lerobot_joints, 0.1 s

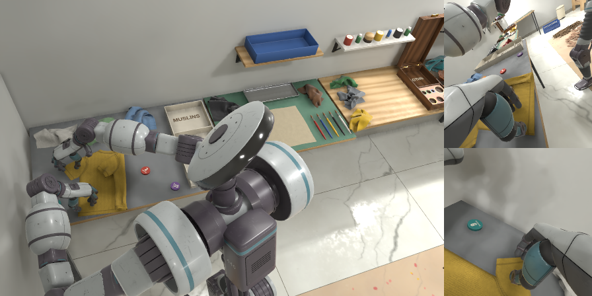R joints 70 -2 -58 49 58 -52 -26, 818 223 44, 1 1 -100, 47 88 1, 35, tips 21 30 153, 30 86 154, 6 86 155. L joints 35 36 -19 93 75 -87 -70, 604 254 37, 0 0 -100, 0 100 0, 35, tips 22 -30 153, 30 -86 155, 6 -86 155. Torso joints 524. Base. Camera -303 412 1531, 43 -44 -78, -61 -79 10
{"right_j1.pos": 70.3, "right_j2.pos": -1.9, "right_j3.pos": -57.9, "right_j4.pos": 49.3, "right_j5.pos": 57.7, "right_j6.pos": -52.5, "right_j7.pos": -26.0, "right_grip.pos": 30, "right_thumb_x.pos": 21.1, "right_thumb_y.pos": 30.3, "right_thumb_z.pos": 153.3, "right_index_x.pos": 29.6, "right_index_y.pos": 86.0, "right_index_z.pos": 154.4, "right_middle_x.pos": 6.0, "right_middle_y.pos": 86.1, "right_middle_z.pos": 154.6, "left_j1.pos": 35.4, "left_j2.pos": 35.7, "left_j3.pos": -19.3, "left_j4.pos": 93.1, "left_j5.pos": 74.5, "left_j6.pos": -87.3, "left_j7.pos": -69.9, "left_grip.pos": 29, "left_thumb_x.pos": 21.5, "left_thumb_y.pos": -30.5, "left_thumb_z.pos": 153.3, "left_index_x.pos": 29.9, "left_index_y.pos": -85.6, "left_index_z.pos": 154.7, "left_middle_x.pos": 5.8, "left_middle_y.pos": -85.5, "left_middle_z.pos": 154.6, "t1.pos": 524.3, "forward.pos": 0.0, "left.pos": 0.0, "turn_left.pos": 0.0}

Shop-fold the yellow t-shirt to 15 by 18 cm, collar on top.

{"right_j1.pos": 71.0, "right_j2.pos": -2.2, "right_j3.pos": -59.7, "right_j4.pos": 47.1, "right_j5.pos": 61.4, "right_j6.pos": -51.3, "right_j7.pos": -29.5, "right_grip.pos": 30, "right_thumb_x.pos": 21.2, "right_thumb_y.pos": 30.0, "right_thumb_z.pos": 153.4, "right_index_x.pos": 29.6, "right_index_y.pos": 86.0, "right_index_z.pos": 154.4, "right_middle_x.pos": 6.0, "right_middle_y.pos": 86.1, "right_middle_z.pos": 154.6, "left_j1.pos": 36.3, "left_j2.pos": 35.4, "left_j3.pos": -20.5, "left_j4.pos": 91.4, "left_j5.pos": 75.2, "left_j6.pos": -88.5, "left_j7.pos": -73.5, "left_grip.pos": 29, "left_thumb_x.pos": 21.6, "left_thumb_y.pos": -30.2, "left_thumb_z.pos": 153.3, "left_index_x.pos": 29.8, "left_index_y.pos": -85.2, "left_index_z.pos": 154.7, "left_middle_x.pos": 5.8, "left_middle_y.pos": -85.4, "left_middle_z.pos": 154.6, "t1.pos": 524.1, "forward.pos": 0.0, "left.pos": 0.0, "turn_left.pos": 0.0}
